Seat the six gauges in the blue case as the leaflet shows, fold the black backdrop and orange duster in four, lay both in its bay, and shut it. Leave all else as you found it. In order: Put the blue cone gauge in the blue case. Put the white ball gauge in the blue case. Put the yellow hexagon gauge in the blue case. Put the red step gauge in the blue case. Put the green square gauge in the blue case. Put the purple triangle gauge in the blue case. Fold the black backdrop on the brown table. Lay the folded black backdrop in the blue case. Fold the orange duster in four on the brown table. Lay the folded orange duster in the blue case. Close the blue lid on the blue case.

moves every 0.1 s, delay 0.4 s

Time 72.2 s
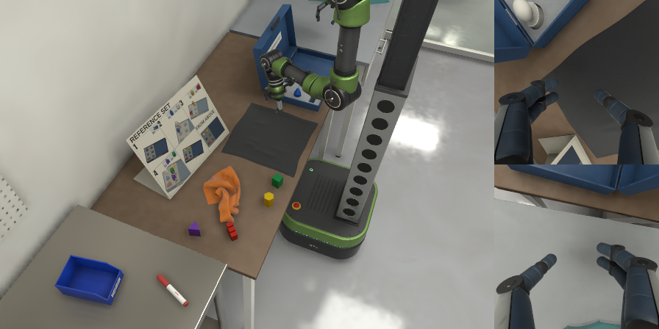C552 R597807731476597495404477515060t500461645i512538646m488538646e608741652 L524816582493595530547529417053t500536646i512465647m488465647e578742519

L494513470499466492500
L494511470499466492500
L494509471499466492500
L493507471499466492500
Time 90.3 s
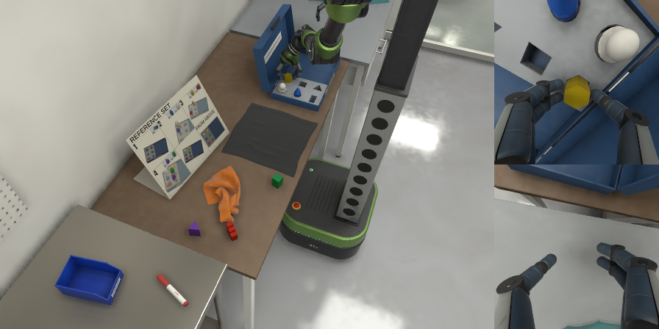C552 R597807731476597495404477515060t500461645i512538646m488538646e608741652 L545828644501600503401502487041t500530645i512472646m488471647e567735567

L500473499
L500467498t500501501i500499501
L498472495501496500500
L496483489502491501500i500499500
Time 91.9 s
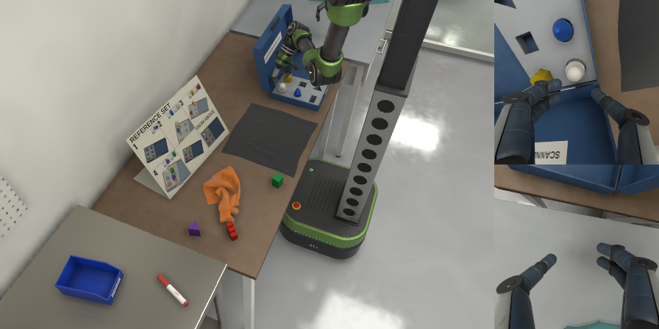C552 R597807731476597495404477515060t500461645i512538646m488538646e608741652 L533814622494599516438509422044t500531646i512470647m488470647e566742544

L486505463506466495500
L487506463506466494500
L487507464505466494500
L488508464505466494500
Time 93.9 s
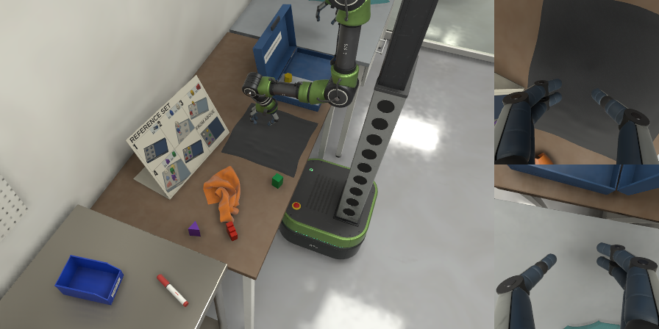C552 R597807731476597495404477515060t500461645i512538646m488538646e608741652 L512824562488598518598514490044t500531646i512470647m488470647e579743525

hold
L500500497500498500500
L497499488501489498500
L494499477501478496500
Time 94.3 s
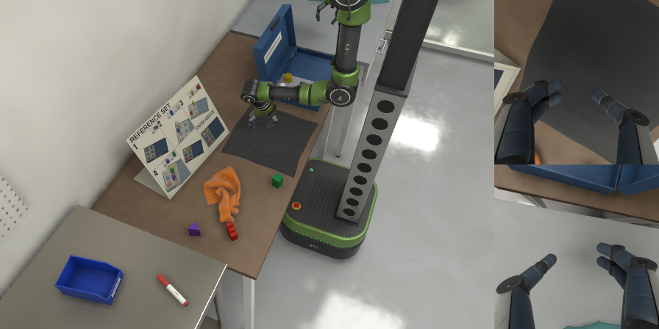C552 R597807731476597495404477515060t500461645i512538646m488538646e608741652 L511824559487598517599513500044t500531646i512470647m488470647e579743525

L491498470501469494500
L490498467501466494500
L490497466500465494500
L490496465500466494500
L490495465500466494500
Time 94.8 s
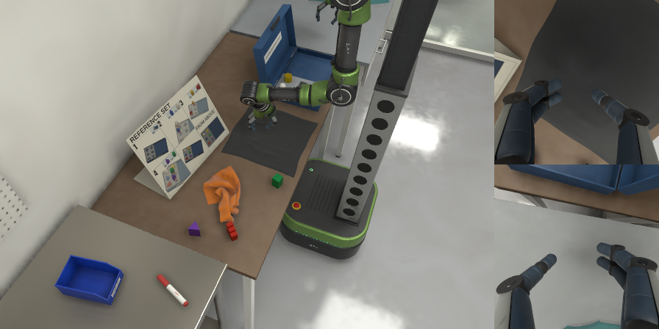C552 R597807731476597495404477515060t500461645i512538646m488538646e608741652 L510824556488598516599511511044t500531646i512470647m488470647e579743526

L490495465500465495500
L490495465500465495500
L490494464500465495500
L489494464500466495500
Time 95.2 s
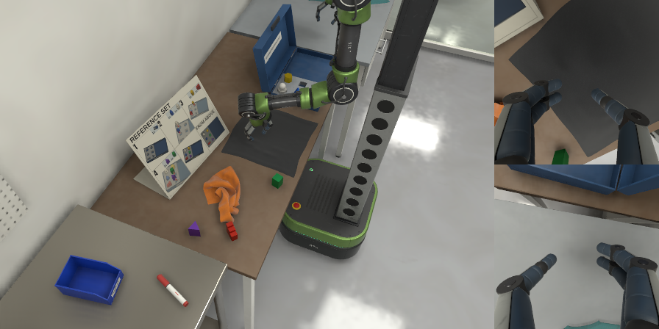C552 R597807731476597495404477515060t500461645i512538646m488538646e608741652 L506823543490599512584502554044t500531646i512470647m488470647e579743529

L490495463500466496500
L490496462500465496500
L490496461500465496500
L490495461500465496500
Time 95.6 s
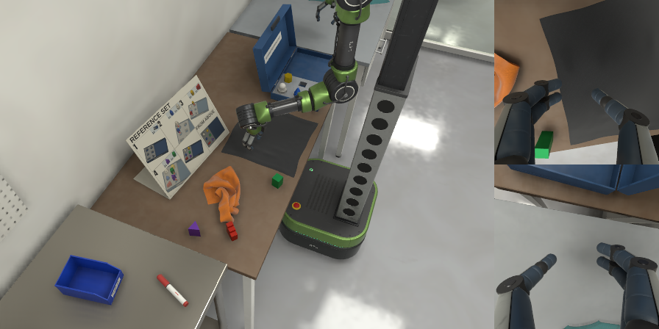C552 R597807731476597495404477515060t500461645i512538646m488538646e608741652 L502821531492599508554497584044t500531646i512470647m488470647e577743530

L490496460500466495500
L490496460500465496500
L490497459499465496500
L490497458499465496500
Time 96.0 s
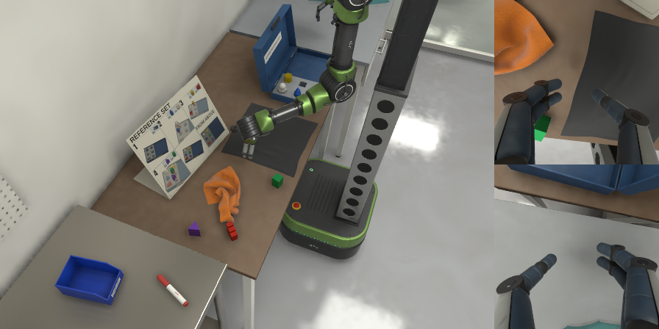C552 R597807731476597495404477515060t500461645i512538646m488538646e608741652 L498820518495600506515495599044t500531646i512470647m488470647e574743531

L491498458499466496500
L491498457499466497500
L491499457499465497500
L491499456499465497500
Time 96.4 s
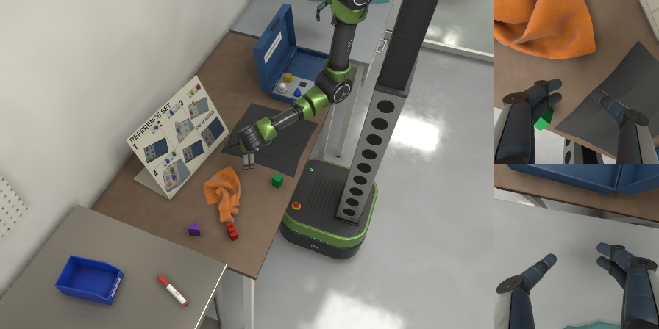C552 R597807731476597495404477515060t500461645i512538646m488538646e608741652 L495819506497600505478495597044t500531646i512470647m488470647e572743530

L491499455499465498500
L491499455498465498500
L492499455498465499500
L492498455498465499500
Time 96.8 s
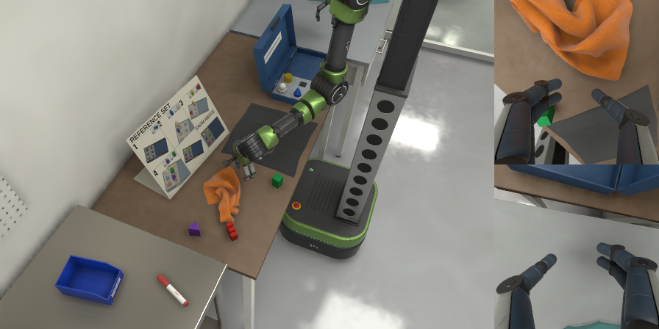C552 R597807731476597495404477515060t500461645i512538646m488538646e608741652 L491818489501600504436497577044t500531646i512470647m488470647e567743526

L492498454498465499500
L492498454498465499500
L492498454497465500500
L492498454497465500500
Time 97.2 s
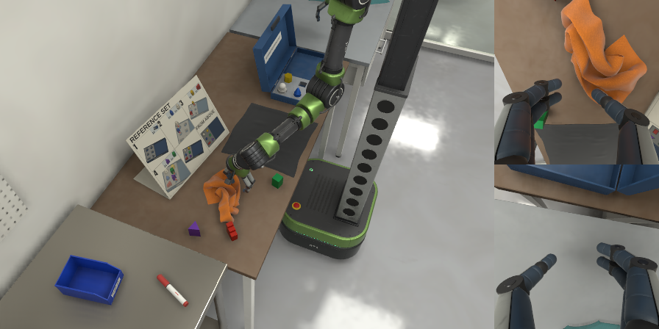C552 R597807731476597495404477515060t500461645i512538646m488538646e608741652 L488818474502600504410500543044t500531646i512470647m488470647e563743522

L492498454497466500500
L493498456498468501500
L494497460498470501500
L495497468498476501500
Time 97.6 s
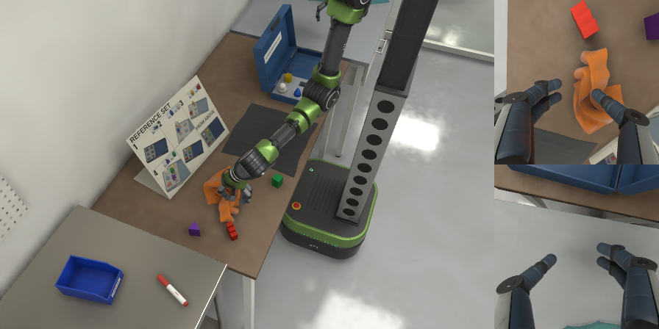C552 R597807731476597495404477515060t500461645i512538646m488538646e608741652 L486818460502600503400502507044t500531646i512470647m488470647e560742518

L497498477498482501500
L498499487
hold
hold
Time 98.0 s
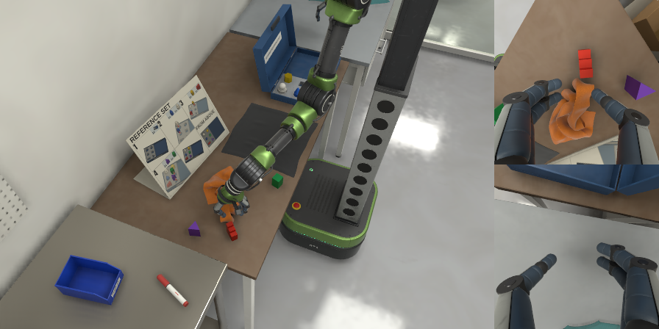C552 R597807731476597495404477515060t500461645i512538646m488538646e608741652 L483817443501600501407501464044t500531646i512470647m488470647e554740510

L501499500
L501499500500500500500
hold
hold
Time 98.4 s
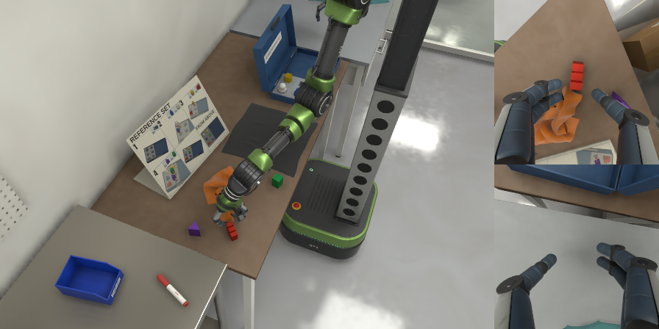C552 R597807731476597495404477515060t500461645i512538646m488538646e608741652 L482817438500600500411500453044t500531646i512470647m488470647e553740509

hold
hold
hold
L502499501
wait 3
L501506500t500497500i500503500m500503500
L501512500500501500500t500495498m500504499
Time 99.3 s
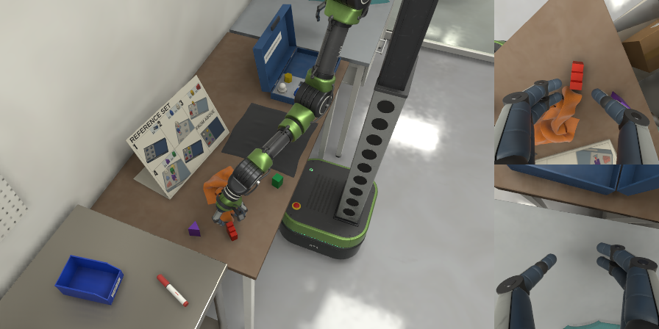C552 R597807731476597495404477515060t500461645i512538646m488538646e608741652 L482817439500600500411500453044t500531646i512470647m488470647e553740509

L501520500t500497500m500502500
L501524500500502500500t500495499i500503499m500504499
L501526501t500501500i500501500m500500501
L501524501t500501500
L501520500m500499500
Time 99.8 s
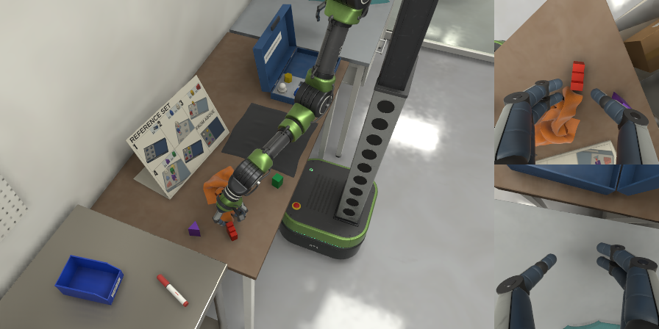C552 R597807731476597495404477515060t500461645i512538646m488538646e608741652 L482819439500600500411500454038t500528645i512472647m488473646e552739508

L501517500
L501511500
hold
hold
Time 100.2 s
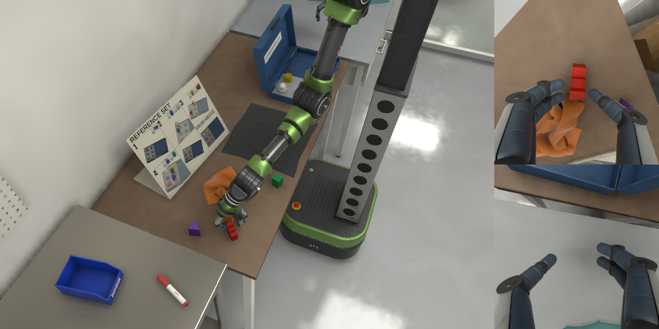C552 R597807731476597495404477515060t500461645i512538646m488538646e608741652 L482828439500600500411500455037t500528645i512473646m488473647e550738506

Lt500496500i500504500m500504500
Li500505500
Lt500496500i500505500m500505500
Lt500496500i500505500m500504500
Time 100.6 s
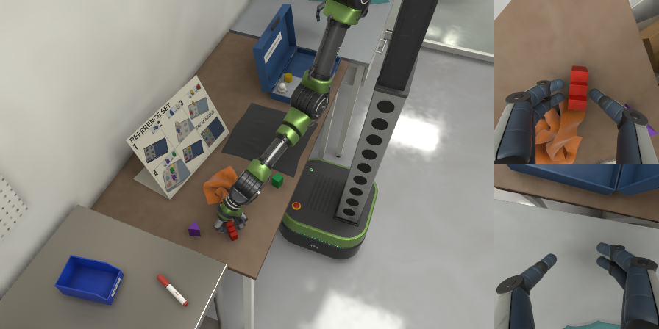C552 R597807731476597495404477515060t500461645i512538646m488538646e608741652 L482832439500600500411500455037t500528645i512473646m488473646e549738505

Lt500496500i500505500m500504500
Lt500496500i500505500m500504500
Lt500499500i500505500m500504500
Lt500501500i500502500m500504500
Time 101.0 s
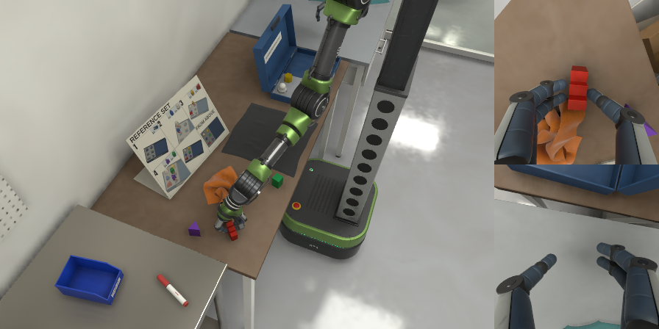C552 R597807731476597495404477515060t500461645i512538646m488538646e608741652 L482832439500600500411500455027t500523645i512479646m488478646e549738505

Li500499500m500501500
Lt500491497i500506498m500504498
L501500500t500483494i500512496m500510497
Lt500478490i500517493m500515494
Lt500480491
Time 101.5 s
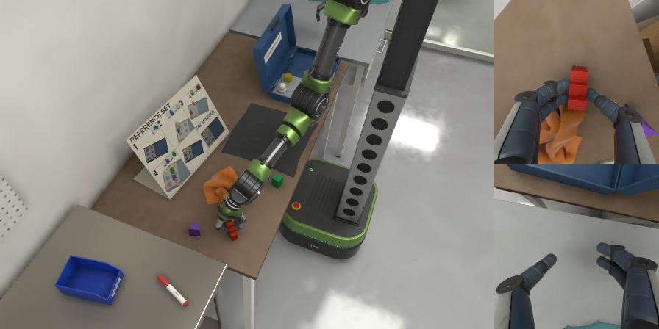C552 R597807731476597495404477515060t500461645i512538646m488538646e608741652 L482832439500600500411500455022t500522645i512482647m488482647e549738505

Lt500481492i500517493m500516494
Lt500482493
hold
hold
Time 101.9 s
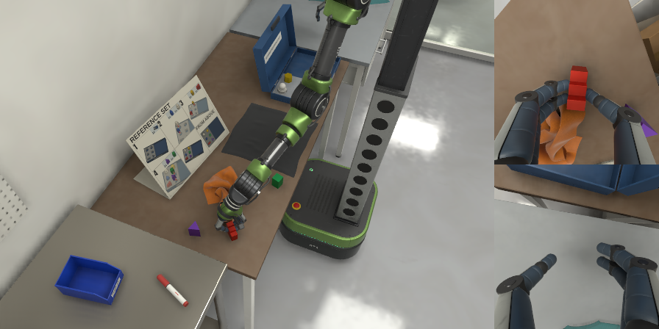C552 R597807731476597495404477515060t500461645i512538646m488538646e608741652 L482832439500600500411500455018t500518644i512483646m488483646e549738505

L501492500
L501483500
L501471499
L501465500500501500500
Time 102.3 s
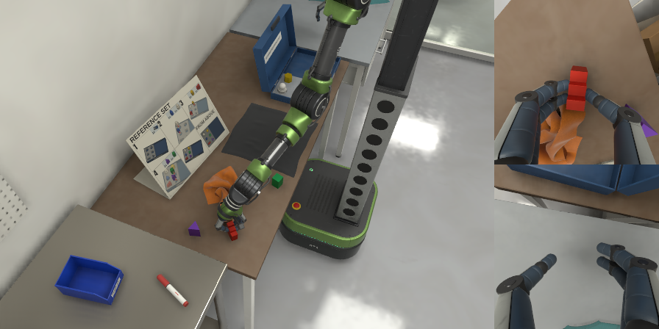C552 R597807731476597495404477515060t500461645i512538646m488538646e608741652 L482832439500600500411500455018t500518644i512483646m488483646e549738505

L502472504500504500500
L503484509500509500500
L505495517500517500500
L506499523500523500500
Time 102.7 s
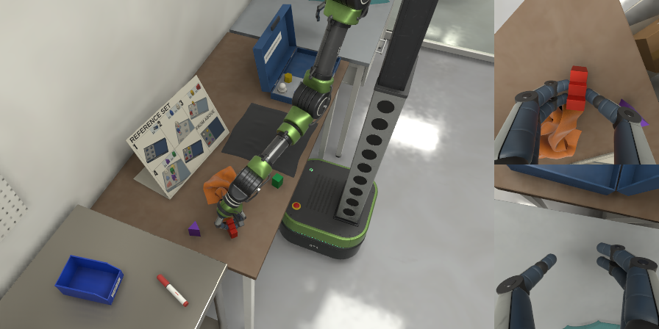C552 R597807731477597495404477515060t500461645i512538646m488538646e608741652 L482824439500600500410500455018t500518644i512483646m488483646e552739508

L508500529500529501500
L510500532500532501500
L510499534500534501500
L510499534500535501500
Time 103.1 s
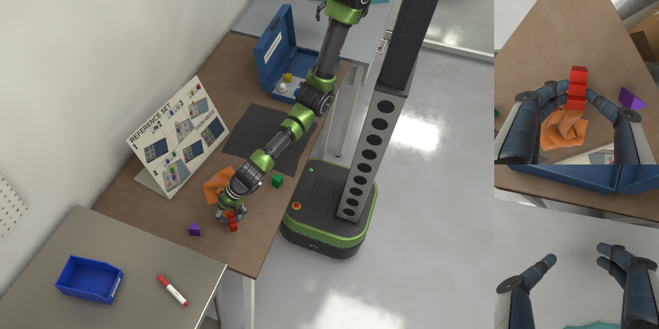C552 R597807731476597495404477515060t500461645i512538646m488538646e608741652 L483820443500600500405500467018t500518644i512483646m488483646e554740510

L510500534500535501500
L509500534499535501500
L509500534499535501500
L509500534499535501500
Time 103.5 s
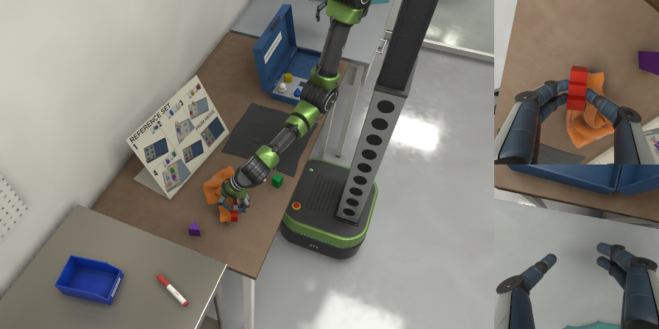C552 R597807731476597495404477515060t500461645i512538646m488538646e608741652 L486820455499600499401499510018t500518644i512483646m488483646e559742516

L510500533499535501500
L510500533498535501500
L510500533498535501500
L509500533498535501500
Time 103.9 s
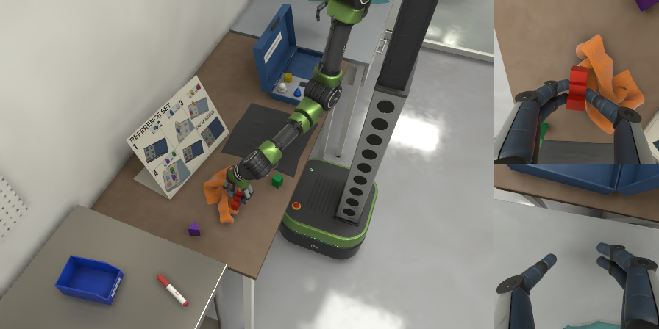C552 R597807731477597495404477515060t500461645i512538646m488538646e608741652 L488821466498600498411499546018t500518644i512483646m488483646e562742519

L509500532498534501500
L510500532497534501500
L510501531497534501500
L510501531497535501500
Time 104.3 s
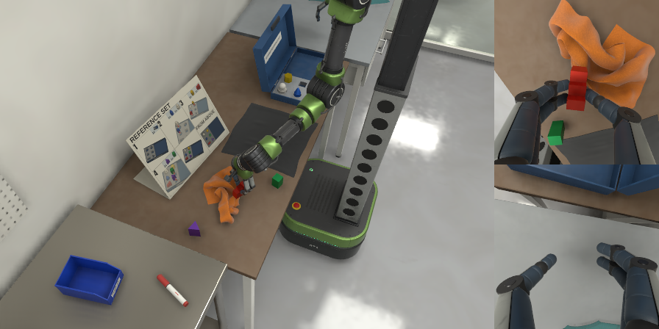C552 R597807731476597495404477515060t500461645i512538646m488538646e608741652 L492821479495600496442500582018t500518644i512483646m488483646e565743524

L510501531497535501500
L510501531496535501500
L511501531496534501500
L511501530496534501500
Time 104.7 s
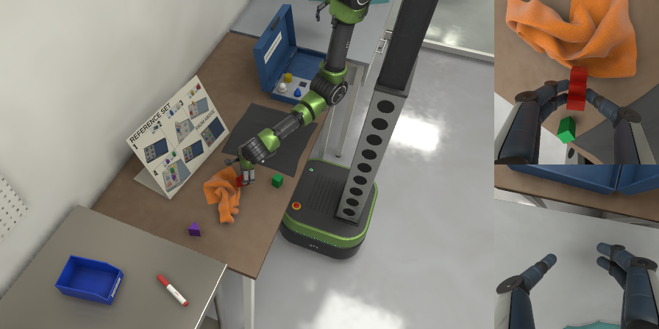C552 R597807731476597495404477515060t500461645i512538646m488538646e608741652 L495821490492600495480504598018t500518644i512483646m488483646e568743527

L511501530496534501500
L511502530496535501500
L511502529496535501500
L511502529496535500500t500483494i500518493m500517493
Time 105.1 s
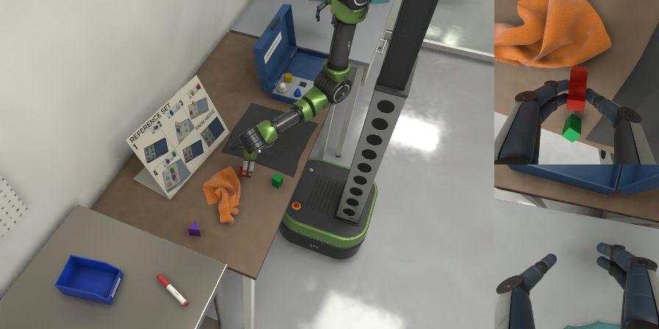C552 R597807731476597495404477515060t500461645i512538646m488538646e608741652 L498822501488599494522509597018t500518644i512483646m488483646e573743530

L512502528496534500500
L513502528496534500500
L513502527496534500500
L513501527496534500500
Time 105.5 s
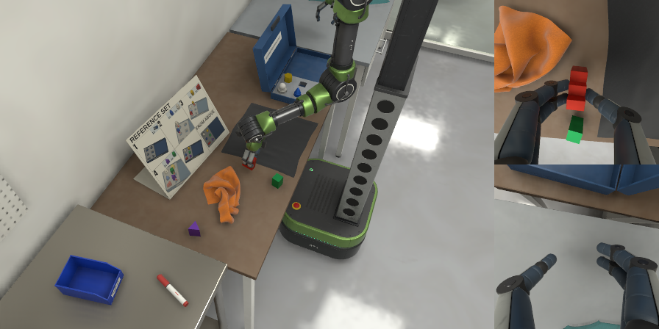C552 R597807731476597495404477515060t500461645i512538646m488538646e608741652 L501823512484599494560514579018t500518644i512483646m488483646e577743531

L513501527497535500500
L514501526497535500500
L515501526497535500500
L515501524497532500500
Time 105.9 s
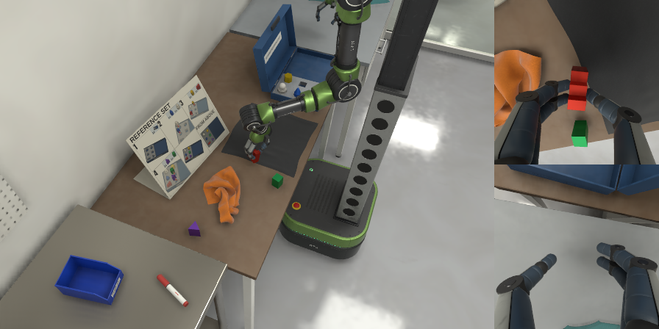C552 R597807731476597495404477515060t500461645i512538646m488538646e608741652 L505824522482598495586518548018t500519645i512484646m488484646e582742531

L510500516498523500500
L505500508
hold
hold
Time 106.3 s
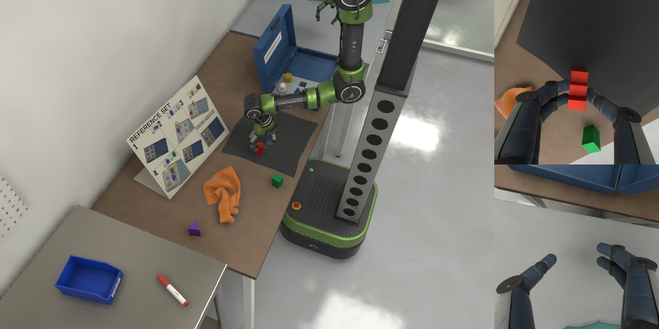C552 R597807731476597495404477515060t500461645i512538646m488538646e608741652 L510824531481598499598519508018t500519645i512484646m488484646e586742528

hold
hold
hold
L501499498
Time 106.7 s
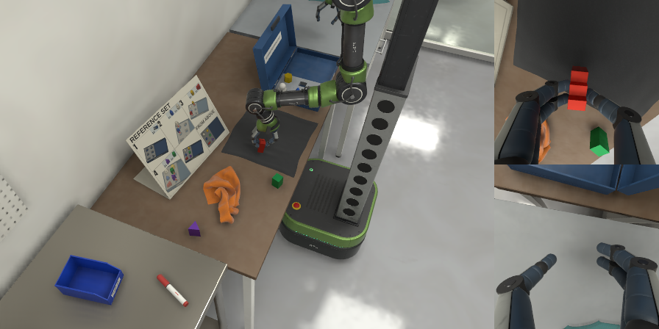C552 R597807731476597495404477515060t500461645i512538646m488538646e608741652 L511824534481598500598519497018t500519645i512484646m488484646e587742527

hold
hold
L501499499499500500500
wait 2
L500500499
L503500504500506500500
L508500512499517500500
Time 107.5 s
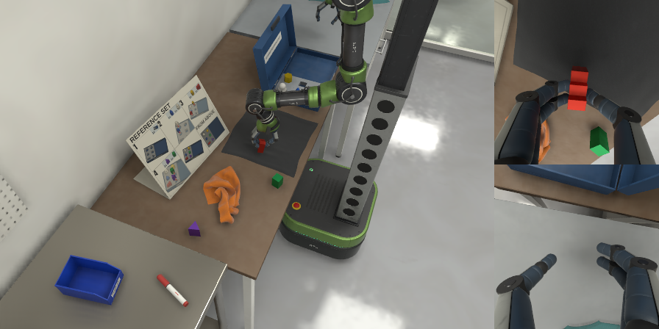C552 R597807731476597495404477515060t500461645i512538646m488538646e608741652 L511824533481598500598519497018t500519645i512484646m488484646e587742527

L513499519497528500500
L516498524497533500500
L517498525497535500500
L518497525497535499500
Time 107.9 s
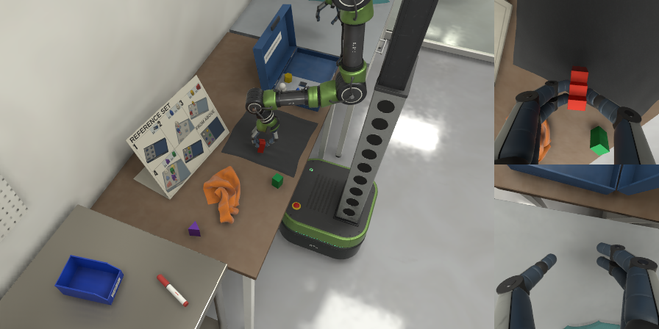C552 R597807731476597495404477515060t500461645i512538646m488538646e608741652 L511824534481598500598519494018t500519645i512484646m488484646e587742526

L518497524497535499500
L517496524497534500500
L518496524497534500500
L519495524497535500500
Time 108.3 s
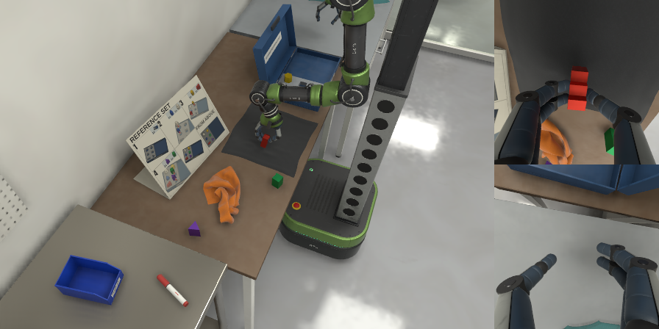C552 R597807731476597495404477515060t500461645i512538646m488538646e608741652 L517824543482598503588517456018t500519645i512484646m488484646e589741521

L520494524497535499500
L520494524497535500500
L520494525497534500500
L520494525497535500500
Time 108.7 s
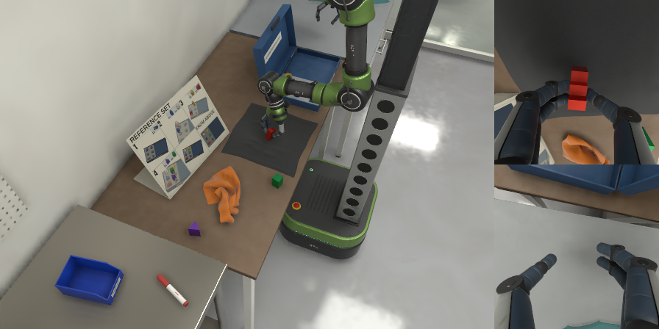C552 R597807731476597495404477515060t500461645i512538646m488538646e608741652 L523823551484599506563514424018t500519645i512484646m488484646e589740515

L520493525497535499500
L521493525497535499500
L522492526497534500500
L522493526497534500500
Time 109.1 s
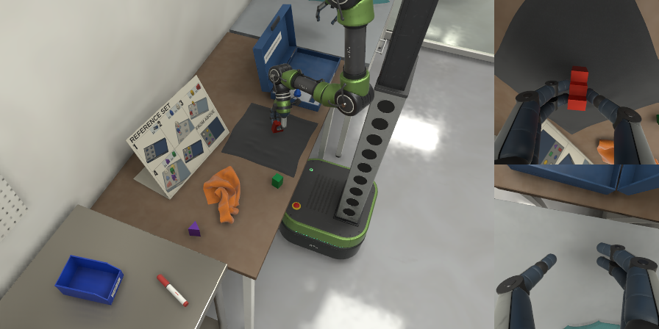C552 R597807731476597495404477515060t500461645i512538646m488538646e608741652 L529821560487599507526510404018t500519645i512484646m488484646e585740509

L522493526497534500500
L523493526497535499500
L524494527497535499500
L524494527497535499500
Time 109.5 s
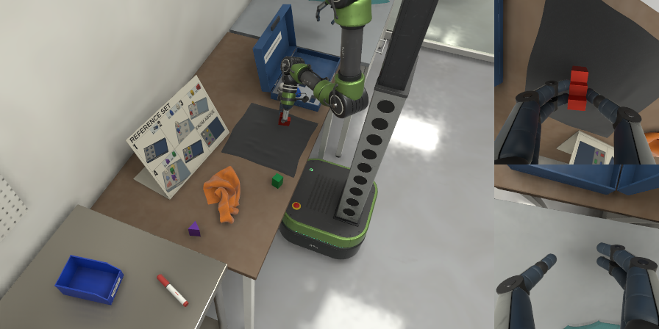C552 R597807731476597495404477515060t500461645i512538646m488538646e608741652 L537819570490599508484506401018t500519645i512484646m488484646e579740507

L524495528497535499500
L524495528497535499500
L525495528497534499500
L525495529498534499500t500481493m500515494
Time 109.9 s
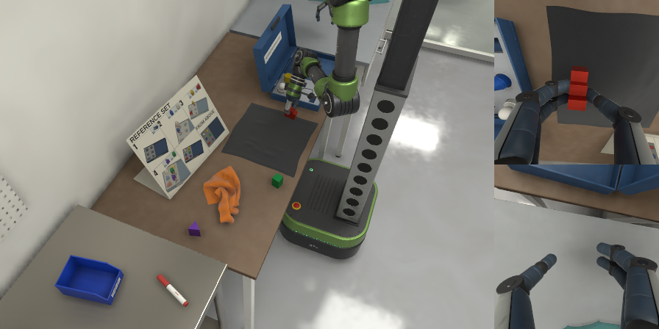C552 R597807731476597495404477515060t500461645i512538646m488538646e608741652 L544817579494600507445502416018t500519645i512484646m488484646e573741508

L525496529498534499500
L526497529498535499500
L526498529498535499500
L526498529498535499500
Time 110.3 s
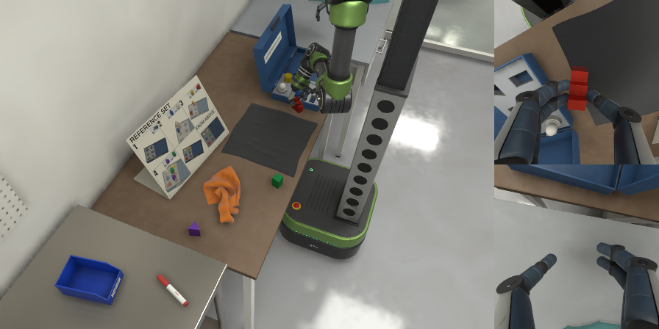C552 R597807731476597495404477515060t500461645i512538646m488538646e608741652 L552815588497600504419500442018t500519645i512484646m488484646e570742511

L526499530498535498500
L526499530498534498500
L524501527499531498500
L520505523499526498500
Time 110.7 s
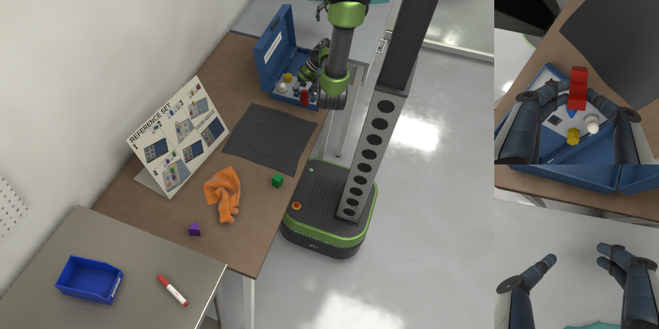C552 R597807731476597495404477515060t500461645i512538646m488538646e608741652 L561814599499600502402500480018t500519645i512484646m488484646e568743517

L514511515500519499500
L508516508500510499500
L504516502
hold
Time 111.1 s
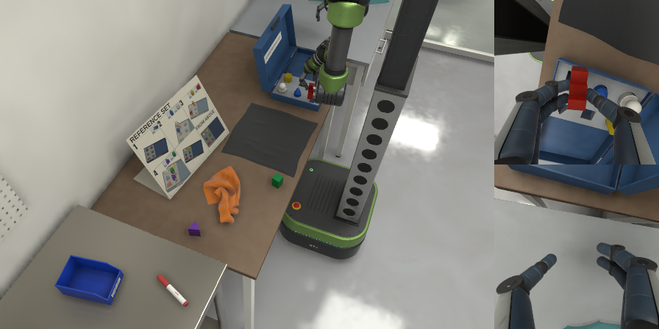C552 R597807731476597495404477515060t500461645i512538646m488538646e608741652 L570815611502600499403502525018t500519645i512484646m488484646e569743524

L500504499
hold
hold
hold
